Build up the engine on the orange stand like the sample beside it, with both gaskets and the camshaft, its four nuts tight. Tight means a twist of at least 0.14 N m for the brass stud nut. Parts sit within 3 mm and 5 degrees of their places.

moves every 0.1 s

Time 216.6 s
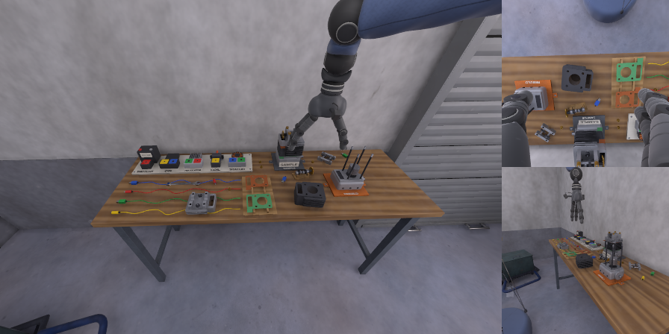C540 R560591389500600500400500506152t500408677i515590678m485590678e636477314 E503540

R499499499
E509502
E532508
E564517
E597526
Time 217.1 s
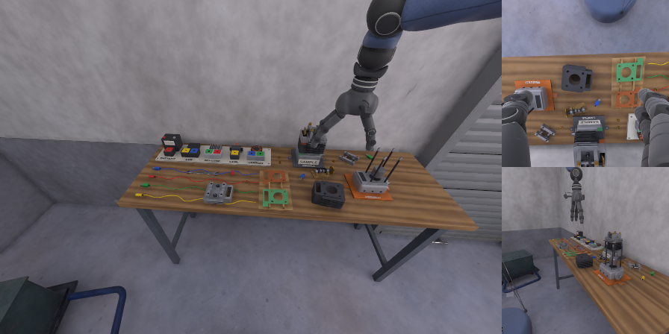C542 R585590377500600500402500522152t500408677i515590678m485590678e649476291 E513542

E623533
E637536
E637536
E622532
R498498500 E595525
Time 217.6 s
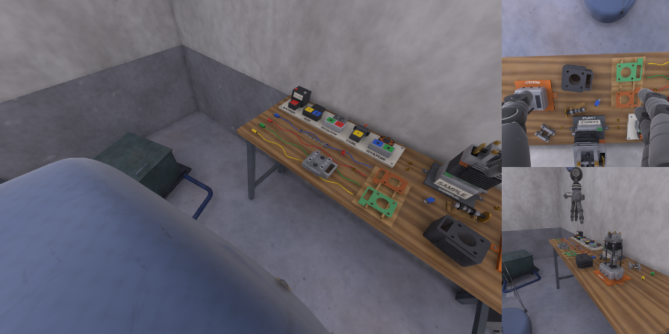C553 R663586291500600500440500580152t500408677i515590678m485590678e655472184 E553553

E560516
hold
hold
hold
hold
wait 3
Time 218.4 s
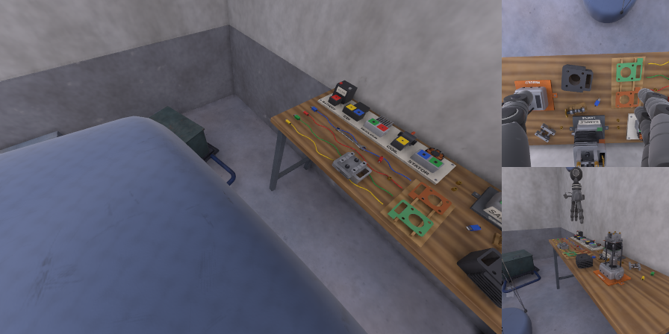C555 R670585266500600500452500588152t500408677i515590678m485590678e646471162 E562555

B502504498
B507512492
B514523486
B520532480
B525540475
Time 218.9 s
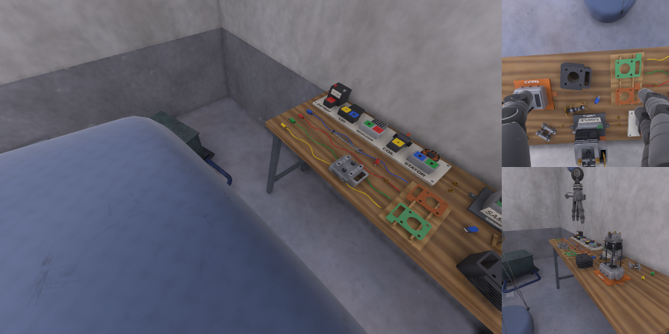C555 R670585267500600501452500588152t500408677i515590678m485590678e647471164 E562555

B529546471
B532551469
B533553468
B534554466
B533552467
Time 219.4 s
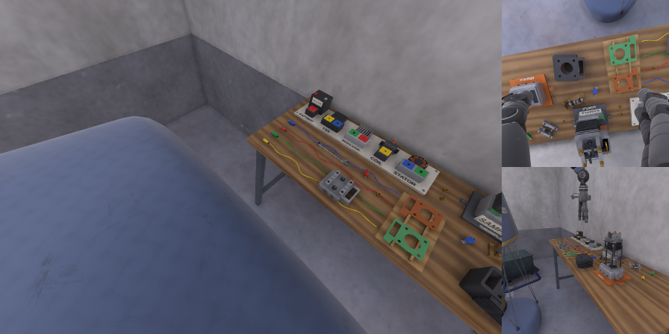C555 R670585266500600500452500588152t500408677i515590678m485590678e647471162 E562555

B531549470
B528544473
B523538477
B517528483
B512519488
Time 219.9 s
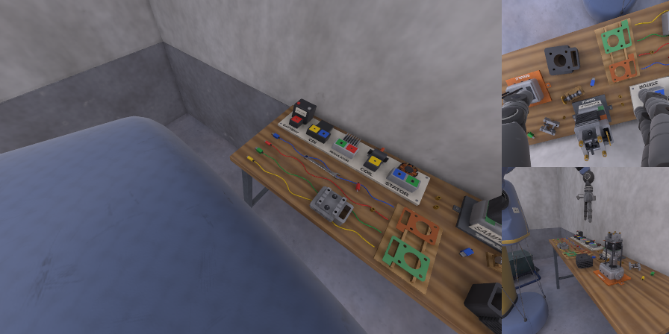C555 R670585265500600500452500588152t500408677i515590678m485590678e646471160 E562555

B506509495
hold
hold
hold
hold
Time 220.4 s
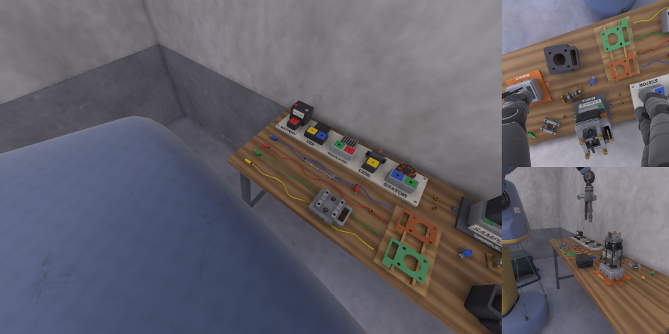C555 R670585266500600501453500588152t500408677i515590678m485590678e646471162 E562555

hold
hold
hold
hold
R498496501
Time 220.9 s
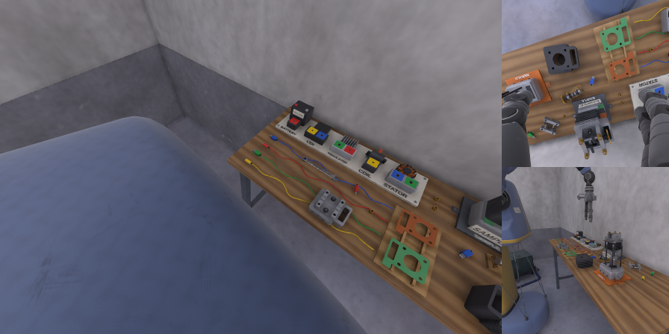C555 R670585266500600500452500588152t500408677i515590678m485590678e646471162 E562555

R498490501e502493501
R498483501e502485500
R498477501e501481500
R498473500e500481499
R499474500e501481499
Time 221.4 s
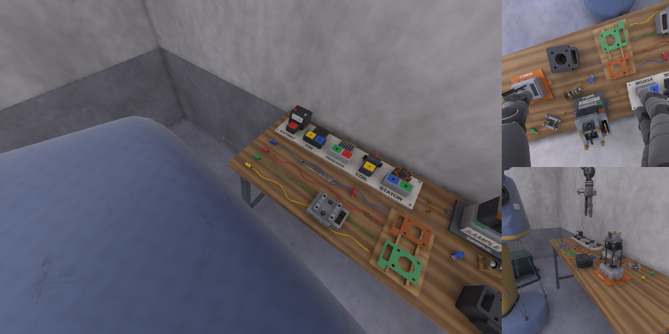C555 R670583266500600500453500588152t500408677i515590678m485590678e646470161 E562555

R499477500e502481500
R499477501e501480501
R498478501e501481500
R498479501e502483500
R498479500e502483500
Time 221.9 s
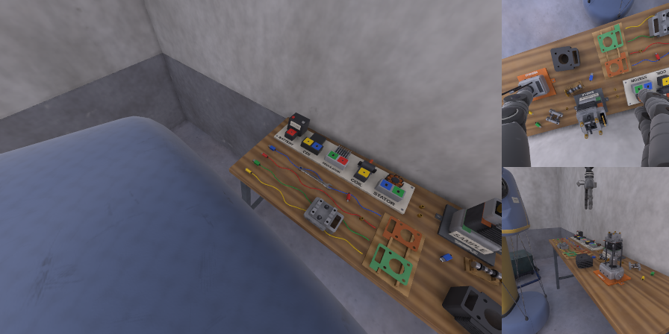C555 R670583266500600500452500588152t500408677i515590678m485590678e646470162 E562555

R498479500e502482500
R498479501e502482500
R498479501e502482500
R498484501e503484501
R499491500e503491501
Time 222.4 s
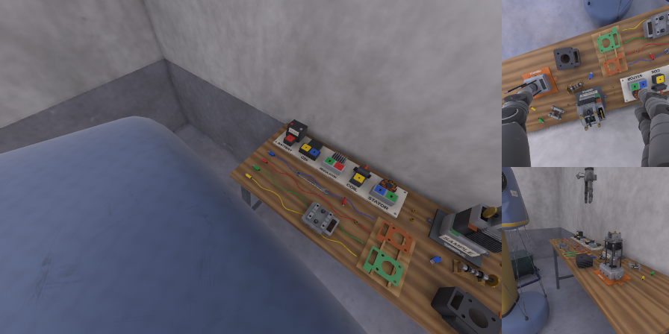C555 R670584266500600500452500588152t500408677i515590678m485590678e646471162 E562555

R499496500
hold
hold
hold
hold
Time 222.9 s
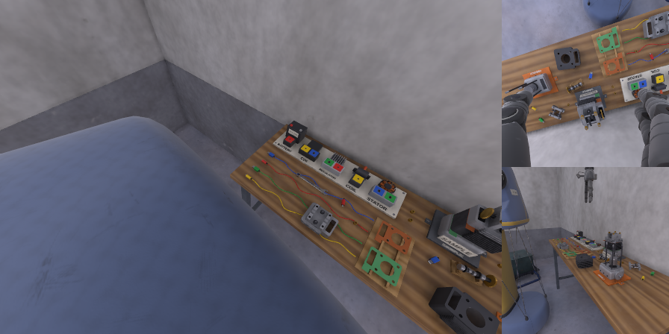C555 R670585266500600500452500588152t500408677i515590678m485590678e646471162 E562555

E493499
E473497
E441493
E408489
E380486
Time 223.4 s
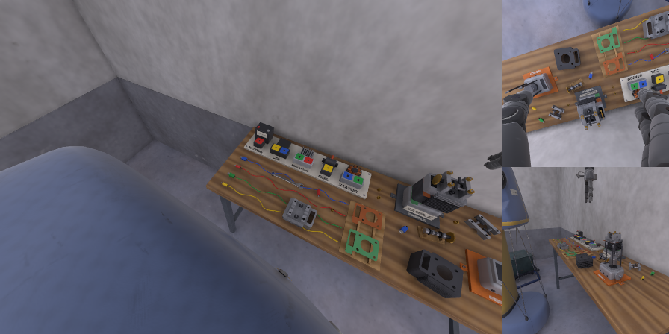C553 R654585309500600500431500572152t500408677i515590678m485590678e659471202 E546553

E362484
E356484
E362484
E380486
E408489
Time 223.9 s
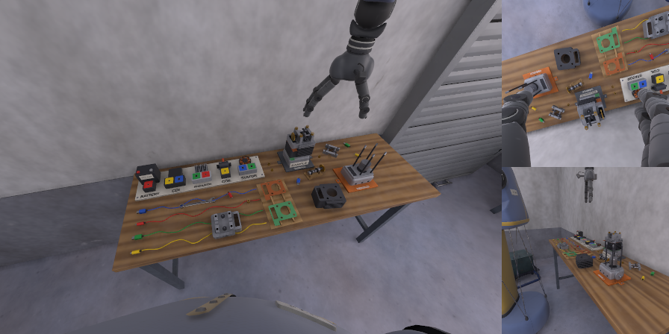C549 R562587389500600500400500507152t500408677i515590678m485590678e637473313 E504548

E444494
hold
hold
hold
hold
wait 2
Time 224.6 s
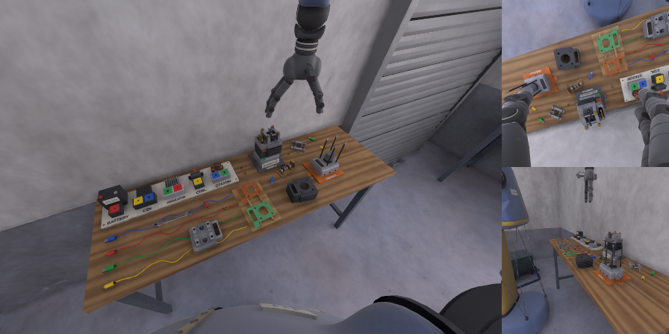C548 R539587396500600500400500493152t500408677i515590678m485590678e624473331 E496547

R498496497t500503500i500497500m500497500
R497496495t500512500i500489500m500489500
R494505492500498500500i500488500m500488500
R491518488500497500500t500510499i500489499m500489499
R488532483500496500500t500508499i500491499m500491499
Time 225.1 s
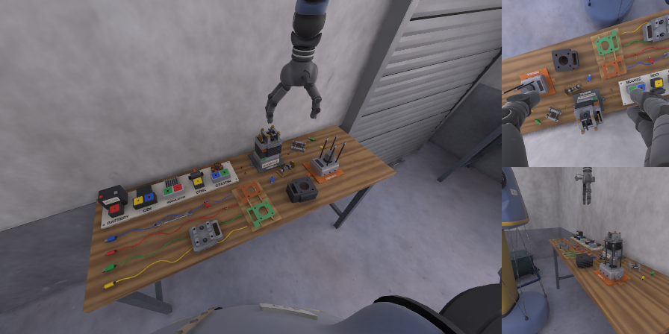C548 R536592392500600500400500490133t500421677i515576678m485576678e624475332 E496547

R486542480500495500500t500507500i500496500m500496500e499519516
R485549477500495500500t500501501i500498500m500498500e496521518
R484552476500495500500t500508503i500489502m500489502e496524520
R484554475500494501500t500501500i500498500m500498500e494529522
R484554476500493501500t500505500i500495500m500495500e492530523
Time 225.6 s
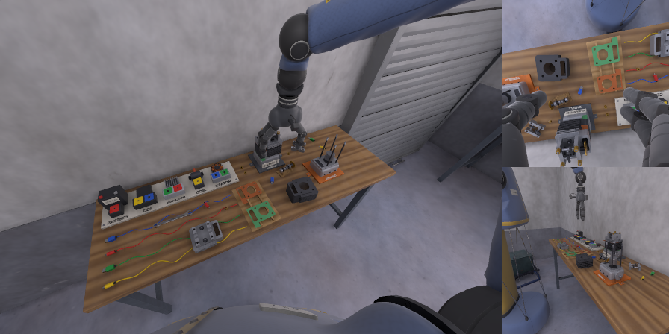C548 R528621380500600500402500480117t500429678i515568679m485568679e620486343 E496547

R484555476500493501500t500514500i500490500m500490500e489532524
R485555476500494500500t500498499i500503499m500503499e487533525
R485555477500494500500e486536525
R485554477500494501500e485537523
R485555477501494501500e484537522
